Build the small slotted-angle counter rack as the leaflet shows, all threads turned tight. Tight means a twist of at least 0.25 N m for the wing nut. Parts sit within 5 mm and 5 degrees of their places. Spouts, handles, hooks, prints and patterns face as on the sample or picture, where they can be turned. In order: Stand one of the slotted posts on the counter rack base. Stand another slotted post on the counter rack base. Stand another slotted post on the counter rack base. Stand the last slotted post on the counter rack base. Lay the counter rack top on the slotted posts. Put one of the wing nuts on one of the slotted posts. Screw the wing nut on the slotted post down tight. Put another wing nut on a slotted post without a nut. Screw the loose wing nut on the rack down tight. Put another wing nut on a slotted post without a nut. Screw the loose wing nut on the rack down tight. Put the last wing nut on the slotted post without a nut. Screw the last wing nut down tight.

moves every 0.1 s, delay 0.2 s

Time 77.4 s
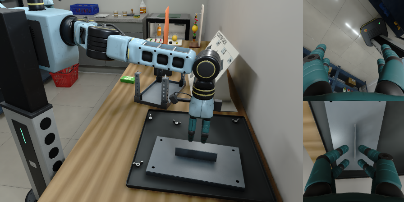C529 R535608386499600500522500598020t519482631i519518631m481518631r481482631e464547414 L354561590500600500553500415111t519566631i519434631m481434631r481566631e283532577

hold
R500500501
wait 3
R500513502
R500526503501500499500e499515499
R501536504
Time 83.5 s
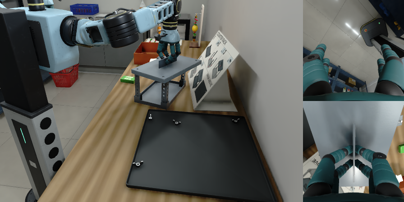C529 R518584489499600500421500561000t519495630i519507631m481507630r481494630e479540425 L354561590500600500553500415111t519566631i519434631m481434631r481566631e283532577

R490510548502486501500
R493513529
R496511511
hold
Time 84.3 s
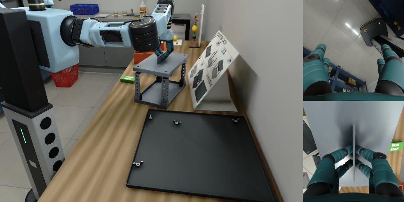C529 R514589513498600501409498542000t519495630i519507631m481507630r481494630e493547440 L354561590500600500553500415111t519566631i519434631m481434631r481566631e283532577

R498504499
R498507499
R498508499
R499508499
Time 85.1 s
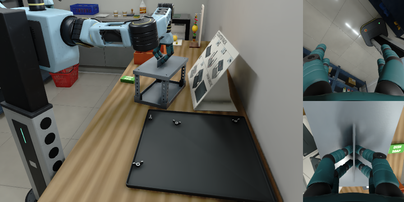C529 R514594513498600500409498542000t519495630i519507631m481507630r481494630e493547440 L354561590500600500553500415111t519566631i519434631m481434631r481566631e283532577

hold
hold
hold
R499500500t500515491i500475484m500477486r500522487
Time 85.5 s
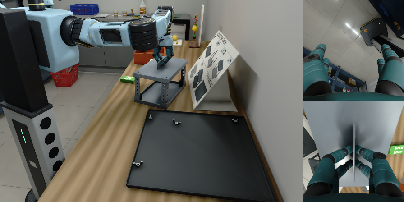C529 R514596513498600500409498542000t519494630i519507631m481507630r481494630e493546440 L354561590500600500553500415111t519566631i519434631m481434631r481566631e283532577

R499499500t500499500i500500501m500499500r500499500
R499498499t500498500i500502500m500502500r500498500
R499497499t500496500i500504500m500504500r500496500
R500495499t500493500i500507499m500508500r500493500
R499491499t500492500i500508499m500509500r500492500
R499485499i500505500m500505500r500494500
R499480499t500498500r500497500
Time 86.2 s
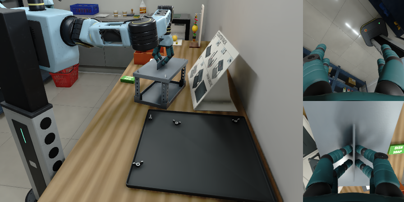C529 R514595513498600500409498542006t519490630i519511631m481511631r481489631e493547440 L354561590500600500553500415111t519566631i519434631m481434631r481566631e283532577

R499484500
hold
hold
R499499499
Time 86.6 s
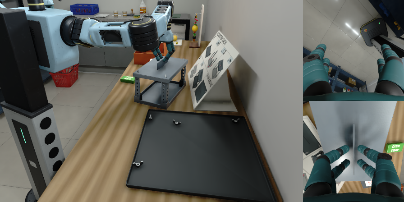C529 R514590513498600500409498542016t519484630i519516631m481517631r481484631e494547441 L353561590500600500553500415111t519566631i519434631m481434631r481566631e283532577

hold
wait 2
R499484499
R499470494500501500500
R498470473500504500500e488493483
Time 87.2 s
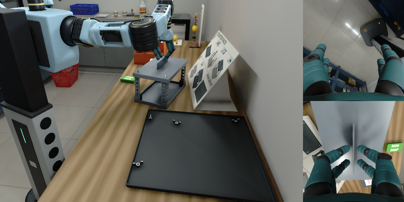C529 R514589513498600500409498542016t519484630i519517631m481517631r481484631e494547441 L354561590500600500553500415111t519566631i519434631m481434631r481566631e283532577

R497481448500508500500e469485461
R496493429500510500500
R495501421500512500500
R495506420499512500500
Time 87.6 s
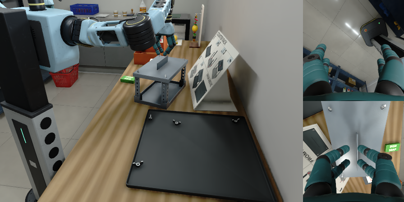C529 R514581506498600500411498545016t519484630i519517631m481517631r481484631e490545436 L354561590500600500553500415111t519566631i519434631m481434631r481566631e283532577

R496508421499512500500e437492460
R496509421499512501500e439497468
R498510421499512501500e442502474
R503513421499512500500e451504482
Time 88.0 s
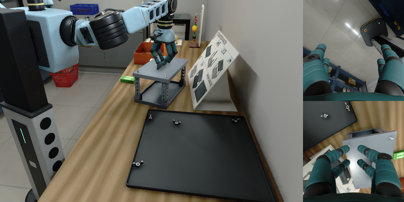C529 R512583476498600501419498558016t519484630i519517631m481516631r481484631e469539418 L353561590500600500553500415111t519566631i519434631m481434631r481566631e283532577

R510516424499512500500e464506488
R524520431498512500500
R537525440498512500500
R552529456498511500500
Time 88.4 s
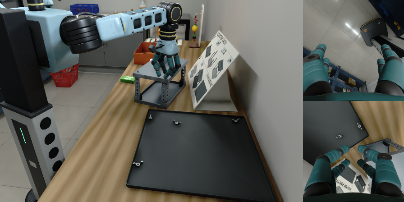C529 R514586453498600501427498568016t519484630i519516631m481516631r481484631e452540411 L353561590500600500553500415111t519566631i519434631m481434631r481566631e283532577

R563531472498511499500e545507514
R570531489498512499500e558511522
R572530501498512498500e561513529
R573529509498512496500e559514535
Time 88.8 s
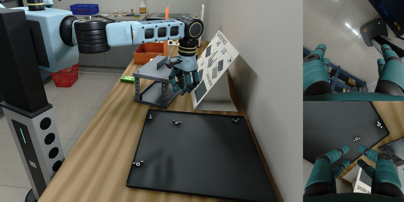C529 R532596436497600501438497578016t519484630i519516631m481516631r481484631e458542412 L353561590500600500553500415111t519566631i519434631m481434631r481566631e283532577

R572529512497512492500
R571528514497512485500
R570529514496512480500
R570528514496511476500
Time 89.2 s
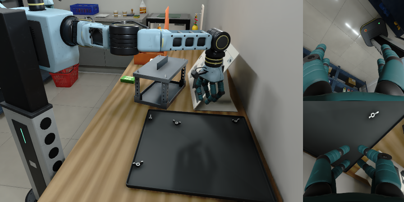C529 R554605438499600501448499585016t519484630i519516631m481516631r481484631e479547423 L354561590500600500553500415111t519566631i519434631m481434631r481566631e283532577

R569527514497511474500
R561524513498510476500
R550519511498508480500
R532511506499505486500
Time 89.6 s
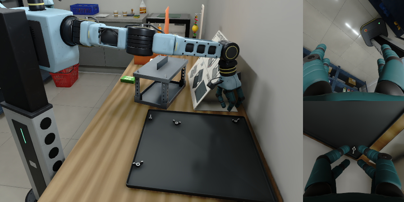C529 R581616444525597496463514592016t519484630i519516631m481516631r481484631e491551436 L354561590500600500553500415111t519566631i519434631m481434631r481566631e283532577

hold
hold
R500499500
hold
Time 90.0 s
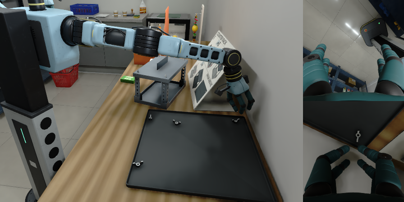C529 R592620446538592493471519594016t519484630i519516631m481516631r481484631e496554444 L354561590500600500553500415111t519566631i519434631m481434631r481566631e283532577

hold
R493512499501504502500
R487523498503508504500
R487528497503508504500
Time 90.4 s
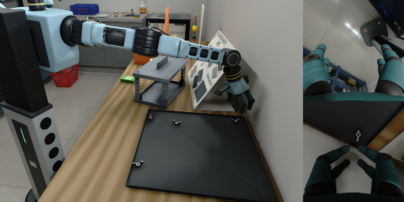C529 R592621446539592493471519594016t519484630i519516631m481516631r481484631e496554444 L354561590500600500553500415111t519566631i519434631m481434631r481566631e283532577

R492525498
R496519498
R498514500
hold
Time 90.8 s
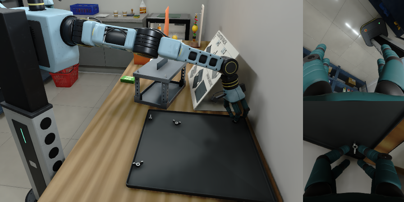C529 R589630445535593493478516596016t519484630i519516631m481516631r481484631e496555445 L354561590500600500553500415111t519566631i519434631m481434631r481566631e283532577

hold
hold
hold
R499501499t500503500i500496500m500496500r500505500
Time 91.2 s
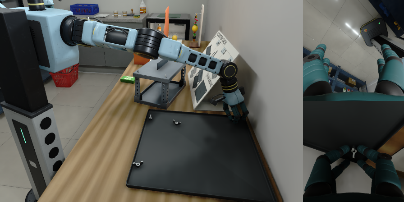C529 R588632445535594493478516596015t519484630i519516631m481516631r481484631e497556446 L353561590500600500553500415111t519566631i519434631m481434631r481566631e283532577

R499502499
Rt500503500
Rt500503500i500497500m500496500r500505500
Rt500503501i500497501m500496501r500505500
R499501499t500503501r500505500
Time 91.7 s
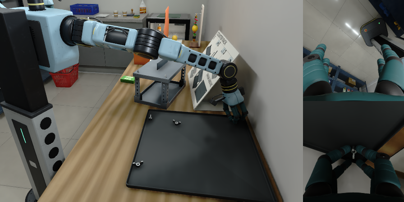C529 R588633445534594493478516596008t519487630i519512630m481513631r481488631e497557446 L353561590500600500553500415111t519566631i519434631m481434631r481566631e283532577

R494501498t500504500i500497501m500496500r500505500
R489501496t500505500i500497501m500494500r500504500
R482501494t500502499i500499500m500497499r500502499
R476501493t500505498i500496498m500493497r500506497
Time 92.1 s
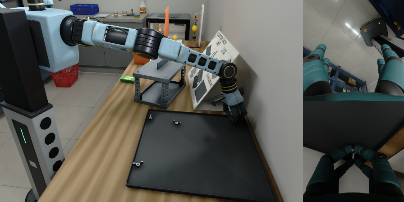C529 R588633445534594493478516596002t519490631i519508630m481509631r481493631e497556446 L353561590500600500553500415111t519566631i519434631m481434631r481566631e283532577

R473501492t500508495i500491495m500489494r500511494e482488472
R472500492t500509496m500488494r500512494e482491473
R475500493t500509496i500490496m500488494r500512494e483491478
R479500495
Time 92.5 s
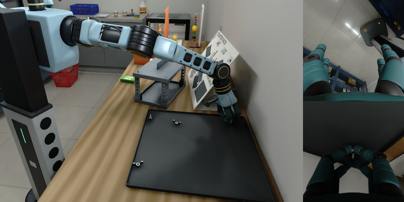C529 R580633443535593492478516596000t519491631i519507630m481506631r481495630e492552438 L354561590500600500553500415111t519566631i519434631m481434631r481566631e283532577

hold
R493500498
hold
hold
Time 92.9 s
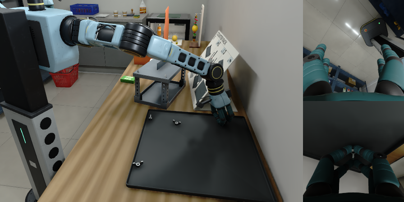C529 R574633441535593492478516596000t519492631i519507630m481506630r481495630e487549431 L353561590500600500553500415111t519566631i519434631m481434631r481566631e283532577

hold
R499499499t500504499i500495498m500494498r500506498
R499498499t500501500i500501500m500501500r500501500
R499497499t500498500i500502500m500502500r500498500
R500496499501500501500t500496500i500504500m500504500r500496500
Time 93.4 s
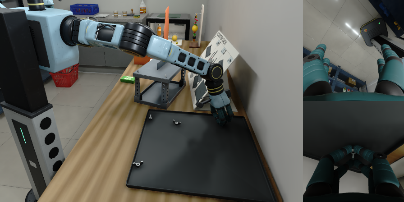C529 R574633441534594492478516596000t519491631i519507630m481507631r481495631e487549431 L354561590500600500553500415111t519566631i519434631m481434631r481566631e283532577

R500497499502500509500t500493500i500507500m500507500r500491500
R499499498503501517500t500493500i500507500
R499503499504500521500t500497500i500505501m500505500r500493500
R499506500504500519500t500499500m500503500
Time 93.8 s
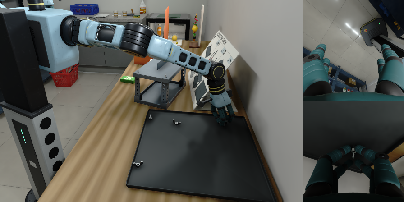C529 R574632441532595493478514596007t519487631i519511630m481510631r481491631e487550432 L354561590500600500553500415111t519566631i519434631m481434631r481566631e283532577

R500504501503500512500
R499501501501500506500
hold
R498500499i500502501
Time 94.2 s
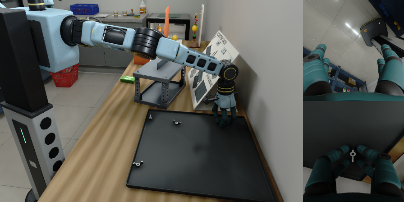C529 R574634441510599497476505597015t519484631i519515631m481515631r481484631e495555442 L354561590500600500553500415111t519566631i519434631m481434631r481566631e283532577

hold
Ri500502500
Rt500505500i500496500m500495500r500504500
R499501499
R499501499t500505500m500495500r500504500
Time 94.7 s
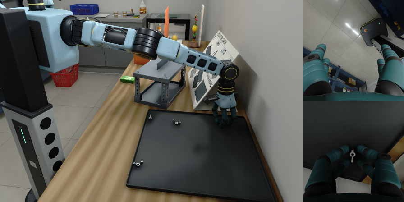C529 R573634441508600497476505597015t519484631i519515631m481516631r481484631e496556444 L354561590500600500553500415111t519566631i519434631m481434631r481566631e283532577

Rt500505500i500496500m500495500r500504500
Rt500505500i500496500m500495500r500504500
Rt500505500m500495500r500504500
Rt500505500i500496501m500495500r500505500
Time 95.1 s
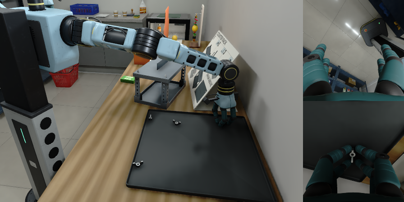C529 R573634441508600497476505597006t519490631i519511631m481511631r481488631e496556444 L353561590500600500553500415111t519566631i519434631m481434631r481566631e283532577

Rt500500499i500501500r500505500
R500500499t500502499i500499499m500498499r500501499
R500497499t500506497i500494497m500493496r500505497
R500488499500496500500t500509496i500489495m500489494r500510495
